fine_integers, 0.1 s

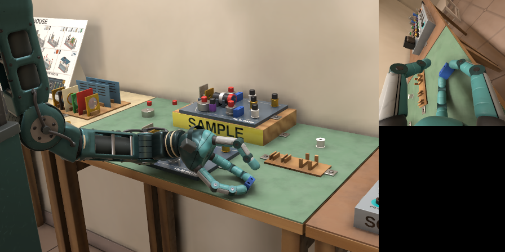R 275 -366 29, -6 -90 -42, 2 42 -91, 42, tips 0 -34 152, 23 13 153, -24 14 153. Base. Camera -588 -613 480, 86 37 -35, 37 -93 -6
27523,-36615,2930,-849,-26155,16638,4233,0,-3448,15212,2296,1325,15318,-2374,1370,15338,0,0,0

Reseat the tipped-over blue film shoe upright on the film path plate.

27546,-36420,2623,-851,-26157,16634,2746,0,-3520,15207,1739,1050,15128,-1862,1042,15183,20,0,-2
